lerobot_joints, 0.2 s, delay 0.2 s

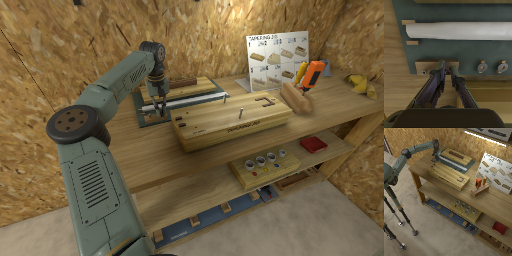R joints -17 101 85 63 82 100 137, 841 -165 48, 0 1 -100, -6 -100 -1, 12. Torso joints 618. Base. Camera 233 -35 475, 68 -32 -66, -42 -91 0
{"j1.pos": -17.0, "j2.pos": 101.5, "j3.pos": 85.3, "j4.pos": 62.8, "j5.pos": 82.1, "j6.pos": 99.5, "j7.pos": 136.6, "grip.pos": 10, "t1.pos": 617.6, "forward.pos": 0.0, "left.pos": 0.0, "turn_left.pos": 0.0}

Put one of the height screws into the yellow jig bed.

{"j1.pos": -17.0, "j2.pos": 101.5, "j3.pos": 85.3, "j4.pos": 62.8, "j5.pos": 82.1, "j6.pos": 99.5, "j7.pos": 136.6, "grip.pos": 0, "t1.pos": 617.6, "forward.pos": 0.0, "left.pos": 0.0, "turn_left.pos": 0.0}
